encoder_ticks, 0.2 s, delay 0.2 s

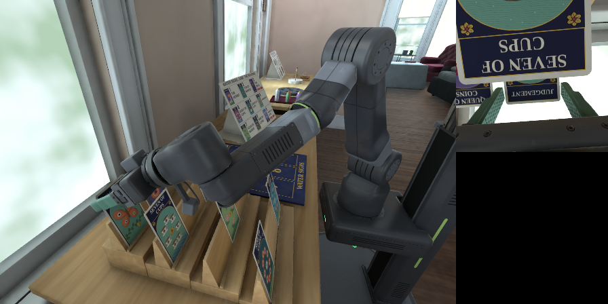R joints -48 46 65 -66 45 88, 681 433 185, 85 -2 -53, 2 100 -1, 83. Torso joints 289. Base. Camera 375 724 467, 21 -85 -48, -97 -24 0
1502,2569,2790,1302,2563,3053,83,289,0,0,2048

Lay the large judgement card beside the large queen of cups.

1502,2569,2789,1306,2563,3051,79,289,0,0,2048
